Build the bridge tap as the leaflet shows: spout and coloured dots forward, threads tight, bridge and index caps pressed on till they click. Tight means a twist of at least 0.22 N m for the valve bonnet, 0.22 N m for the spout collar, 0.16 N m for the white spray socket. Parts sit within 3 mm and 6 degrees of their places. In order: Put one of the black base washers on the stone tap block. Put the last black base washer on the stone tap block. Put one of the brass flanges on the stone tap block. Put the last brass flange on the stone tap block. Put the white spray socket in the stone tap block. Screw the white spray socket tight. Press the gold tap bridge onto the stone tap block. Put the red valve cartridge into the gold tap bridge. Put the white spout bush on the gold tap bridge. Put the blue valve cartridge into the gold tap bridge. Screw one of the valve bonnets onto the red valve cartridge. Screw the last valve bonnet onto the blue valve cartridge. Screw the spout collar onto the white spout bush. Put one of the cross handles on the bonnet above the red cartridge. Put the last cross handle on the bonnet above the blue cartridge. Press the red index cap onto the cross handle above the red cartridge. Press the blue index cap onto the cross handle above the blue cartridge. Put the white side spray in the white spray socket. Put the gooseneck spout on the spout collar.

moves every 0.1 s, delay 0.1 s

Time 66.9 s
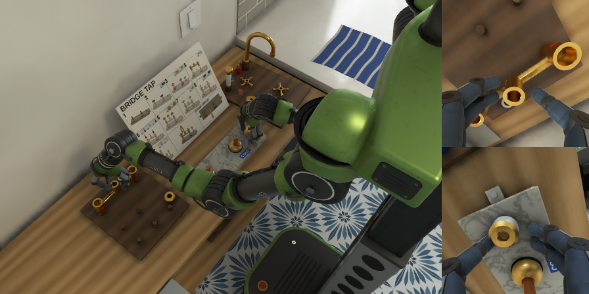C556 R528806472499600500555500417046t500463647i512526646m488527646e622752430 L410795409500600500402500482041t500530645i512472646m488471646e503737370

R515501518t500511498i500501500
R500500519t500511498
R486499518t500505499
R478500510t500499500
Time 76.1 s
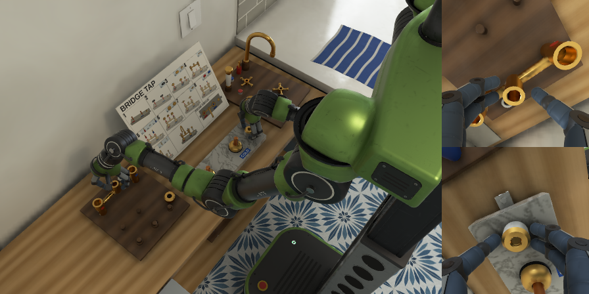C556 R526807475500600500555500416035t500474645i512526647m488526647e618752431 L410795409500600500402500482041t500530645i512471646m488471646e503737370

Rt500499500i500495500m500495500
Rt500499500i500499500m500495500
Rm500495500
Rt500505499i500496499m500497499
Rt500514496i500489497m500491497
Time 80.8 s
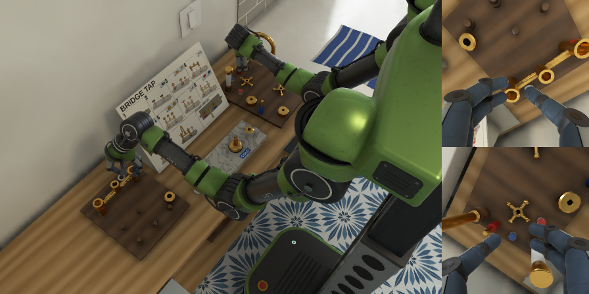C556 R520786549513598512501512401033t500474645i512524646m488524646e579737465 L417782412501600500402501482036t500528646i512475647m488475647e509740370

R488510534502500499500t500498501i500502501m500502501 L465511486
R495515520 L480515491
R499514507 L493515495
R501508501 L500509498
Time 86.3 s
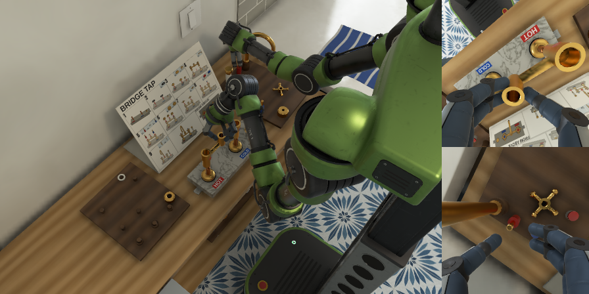C556 R518791557514598514501513401036t500473645i512526647m488526647e573731472 L500773443503600499402503482017t500517644i512484646m488482647e541749369

hold
hold
hold
L501499497502500499500
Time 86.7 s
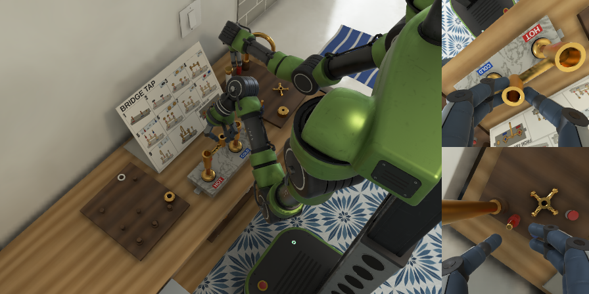C556 R517791556514598514501514401036t500473645i512526647m488526647e573731472 L500774443504600500402504482017t500517644i512484646m488482647e541749369

L501500496503500498500
L501501496
L500503497
L500505498
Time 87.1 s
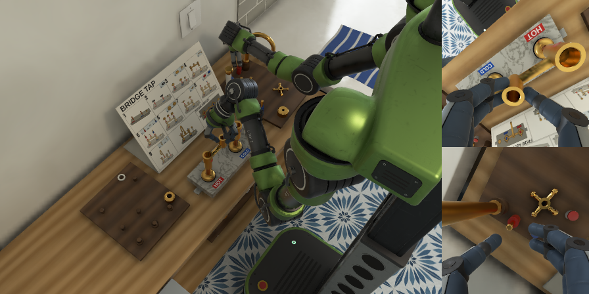C556 R517791556514598514501513401036t500473645i512526647m488526647e573731472 L501775442506600502402506482017t500517644i512484646m488482647e541749367

L500507498
hold
L501501499
hold
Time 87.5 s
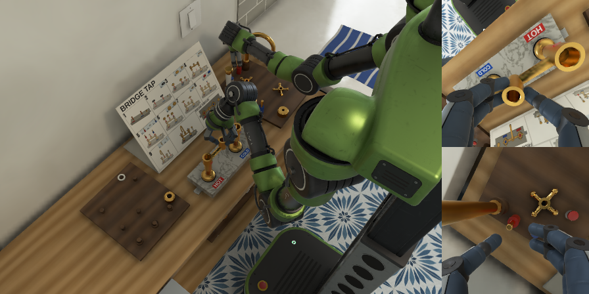C556 R517791556514598514501514401036t500473645i512526647m488526647e573731472 L500777442506600502402506482017t500517644i512484646m488482647e541750367

hold
R502504500501501500500 L502507500
R503510502 L502515500
R504517503 L502519500500501500500
R504522504 L501517499
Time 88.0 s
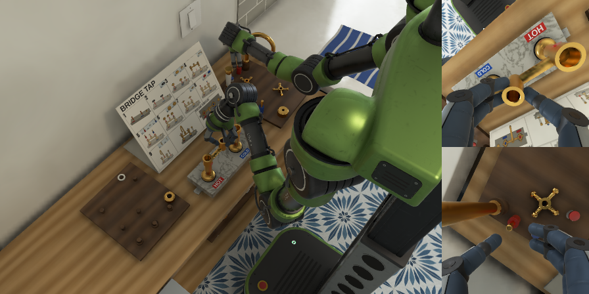C556 R518794557514598514500514401036t500473645i512526647m488526647e573730473 L501782442506600502402506482017t500517644i512484646m488482647e542750365

R504525504 L501513499
R505525505 L501511499t500474487i500524489
R504522505 L501510499
R504518504 L502511499
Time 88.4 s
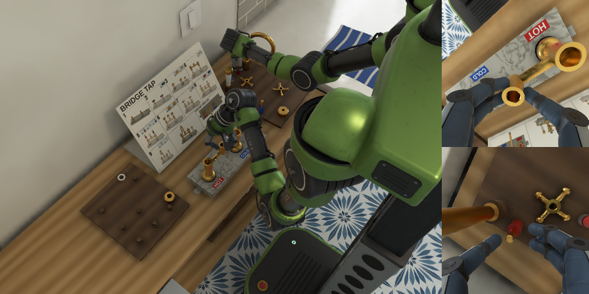C556 R519803559514598514500514401036t500473645i512526647m488526647e571727476 L500786442505600502402506483017t500517644i512484646m488482647e542750364

L502515499
L501517498t500472486i500522490m500525489
R500501500 L502517498
hold
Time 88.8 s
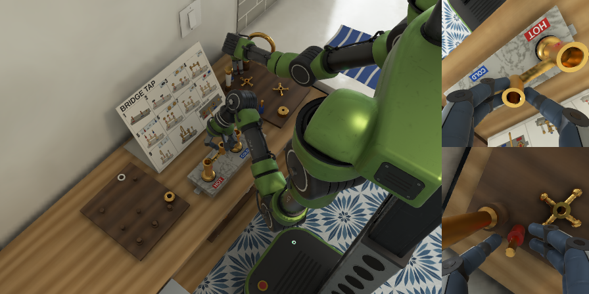C556 R520806560514598514500514401036t500473645i512526647m488526647e570726477 L500786442505600503402505483016t500517643i512485645m488483646e542750364

hold
hold
hold
hold
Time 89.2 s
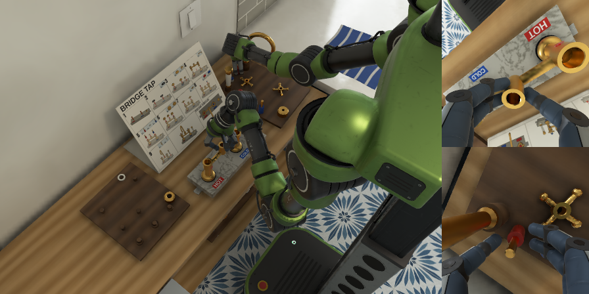C556 R520806560514598514500514401036t500473645i512526647m488526647e570725477 L501787442505600503402506483016t500518643i512485645m488483646e542750364

hold
R500500501
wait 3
L502508499
L502503499
L501498499
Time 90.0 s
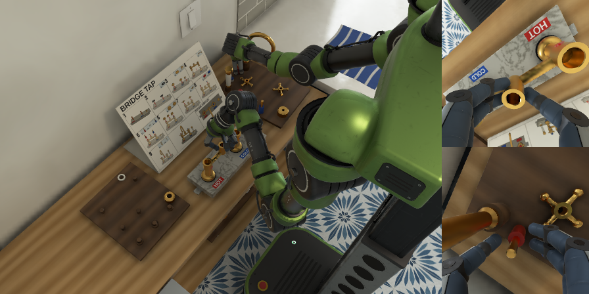C556 R520806560514598514500514401036t500473645i512526647m488526647e570725478 L501787442505600503402506483016t500518643i512485645m488483646e542750364

L502494499
L502494499
hold
R502498498
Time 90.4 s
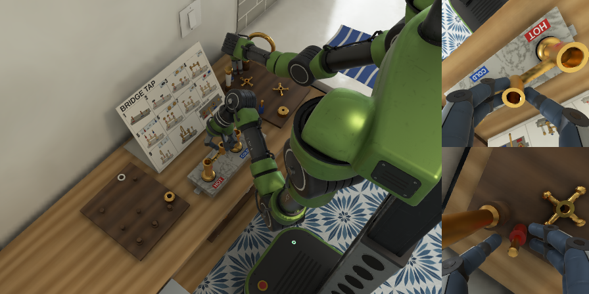C556 R519806560514598514500514401036t500473645i512526647m488526647e571726477 L501786442506600502402506483017t500518644i512485646m488483646e542750364

hold
L501495499
Rt500504500i500495500m500496500 L501497499t500478490i500516494m500518493
Rt500505500m500495500 L501499499t500492497i500506498m500506498
Ri500495500m500495500 L501501499t500501500i500499500m500499500
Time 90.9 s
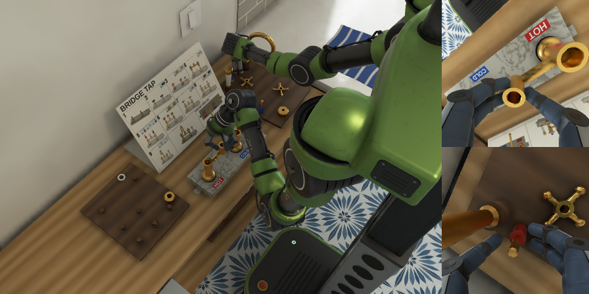C556 R519806560514598514500514401029t500477645i512522647m488523647e571726477 L501786442506600502402506483018t500519644i512485646m488483647e542750364

Rt500505500i500495500m500495500 Lt500502500i500498500m500498500
Rt500505500i500495500m500495500 L501499499t500503500i500497500m500497500
Ri500495500m500495500 L500490499t500503500i500496500m500496500
Rt500505500i500494500m500495500 L499480500502498500500t500510500i500489500m500490500
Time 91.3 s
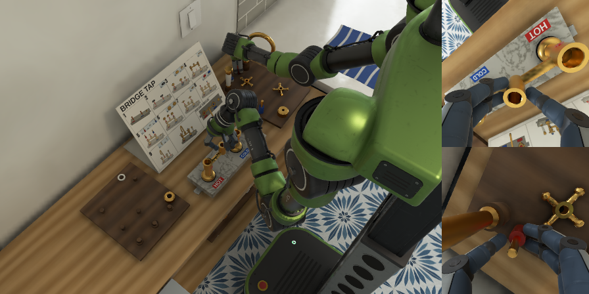C556 R519806560514598514500514401019t500481645i512517647m488518647e570726477 L501785442506600502402506483025t500523645i512482646m488480647e542750364

Rt500505500i500494500m500495500 L494471508510492500500t500509501
Rt500499500i500499500m500495500 L489467517519484500500t500505501
Rt500502499i500497499m500498499 L482464523526477499500
R501498498t500506497i500495497m500496498 L478463525530473498500i500498500
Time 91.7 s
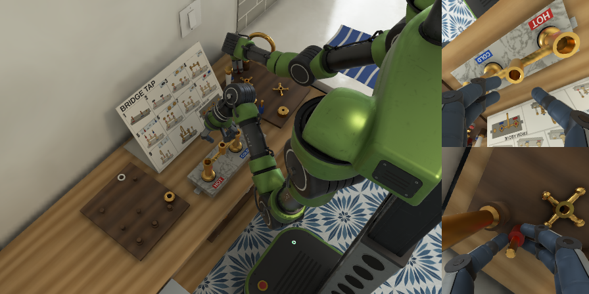C556 R519806560514598514500514401016t500482646i512515647m488514647e570726477 L497775448504598521405511469041t500530645i512472646m488471647e541750366

R500491497t500511496i500492497m500495497 L473464523531470497500
R499482495t500509497i500494498m500495498 L471466520531468495500
R498474493t500507498 L468470515529467493500
R497471491 L466475511528466492500
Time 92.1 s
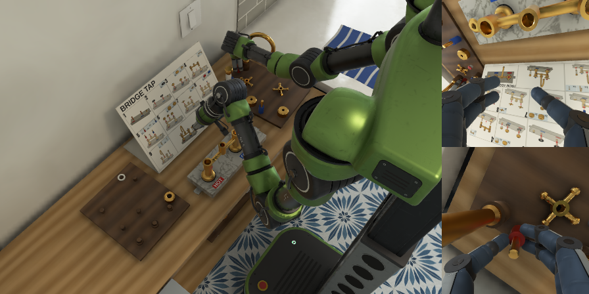C556 R519802559514598514500514401014t500484645i512515647m488515646e572728475 L487762457494583555424532444041t500530646i512471646m488471647e538749366

R497469491 L464481506527465491500
R497469491 L462485502526464490500
R497469492 L460491497524463489500
R497470490 L459496493522463488500
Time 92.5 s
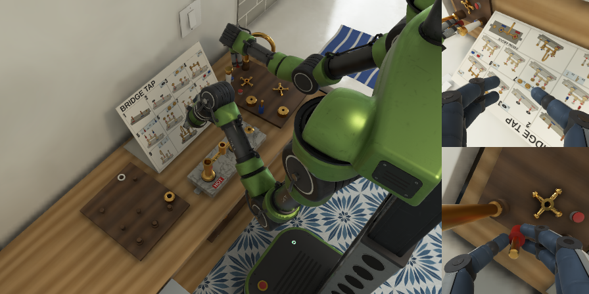C556 R517790556514598514500514401014t500484645i512515647m488515646e573731472 L471756458472563573462562432041t500530646i512471646m488471647e536749365

R500472484 L458501489521463487500
R503473476 L458505485520462486500
R507470465 L459510480519461486500
R508466455t500507498i500492497m500494498 L460514476518461485500
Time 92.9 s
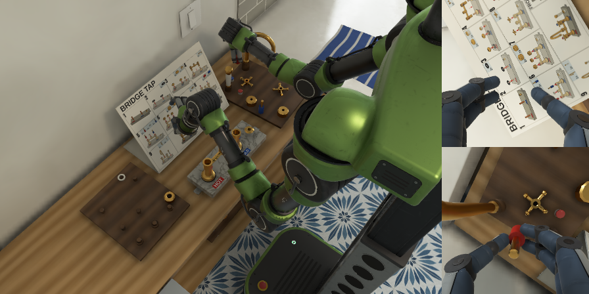C556 R518781550514598515500515401014t500484645i512515647m488515646e576735467 L458758455452553570499579439041t500530646i512471646m488471647e534749364

R506465446500499500500t500508497i500491497m500493498 L463519472517461485500
R503469441t500509496m500492497 L464522470516461485500
R497478437499497499500 L467526467515461484500
R491486435499497499500t500509497 L470528465514460484500
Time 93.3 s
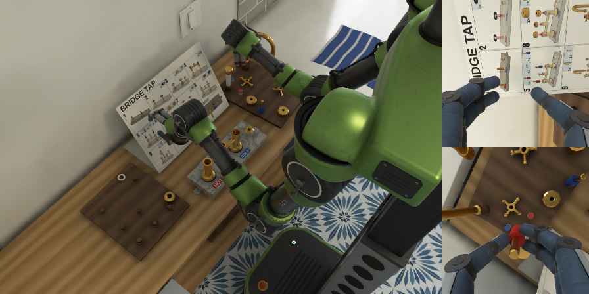C556 R518770527513598515503515401013t500485644i512515647m488514646e581741457 L443767443431553549542585469041t500530646i512471646m488471647e532749362

R485493434499496499500i500491496 L474531464513460484500
R482498434499495500500 L478532463513460484500
R481500435499495500500 L482533462513460484500
R481502435499495500500 L486533461512460483500
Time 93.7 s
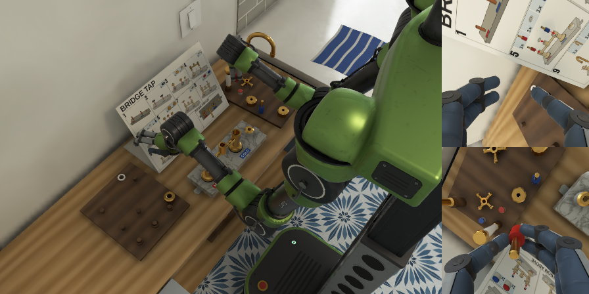C556 R512769504513598515508514401013t500484645i512514646m488514646e582744447 L435778429424561522564576509041t500530646i512471646m488471647e530749361

R481501435499495500500 L491534462512460483500
R481501435499495500500 L494533464512460483500
R481501435499495500500 L497533467511460483500
R481501435499495500500 L500531469511460483500
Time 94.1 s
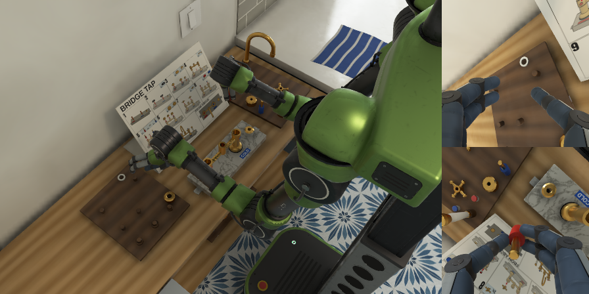C556 R506770484512598516514514402013t500484645i512514646m488514646e582745440 L432789418432573499565561546041t500530646i512471646m488471647e528749360

R481501436499495500500 L503529472512460483500
R481501436499495500500 L504526475512460484500
R481501435499495500500 L505522480512460484500
R482501435499495500500 L505519484513460484500
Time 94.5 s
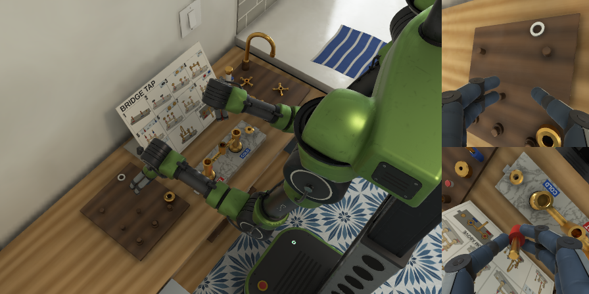C556 R498770462511598516520513403013t500484645i512514646m488514646e578744433 L433799408453587482544540580041t500530646i512471646m488471647e526749359

R481501436499495500500 L504515490514460485500
R481501436499495500500 L503511494515460485500
R482501437499495500500 L500505500516461486500
R483502440499495500500 L496499505517462487500
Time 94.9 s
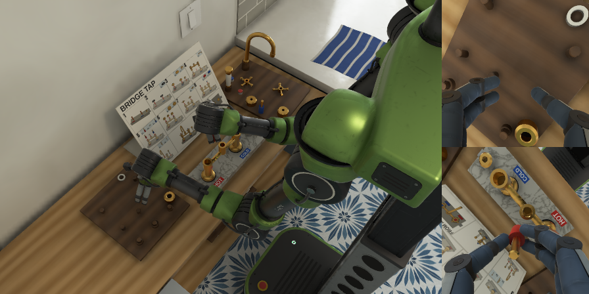C556 R490771437510598516527513404013t500484645i512514646m488514646e573741425 L434804406483597484500516599041t500530646i512471646m488471647e522748359

R488510456499496500500 L492493510517466490500
R494517474 L489489512517470491500
R499515489 L488486513515475494500
R501508497 L488485513513479495500
